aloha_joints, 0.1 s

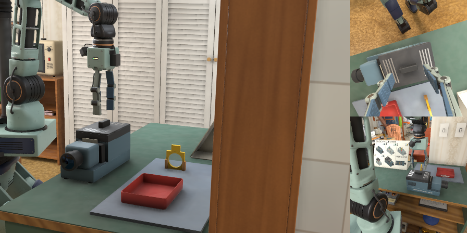R joints 25 3 -11 108 1 69 -16, 346 -230 192, 1 0 -100, 37 93 0, 74. Torso joints 232. Camera 514 -1510 436, 4 98 -21, 100 -4 3
[0.440, 0.047, -0.200, 1.887, 0.016, 1.206, -0.271, 0.53, 0.232]

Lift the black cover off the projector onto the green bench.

[0.440, 0.047, -0.200, 1.889, 0.016, 1.202, -0.274, 0.53, 0.232]
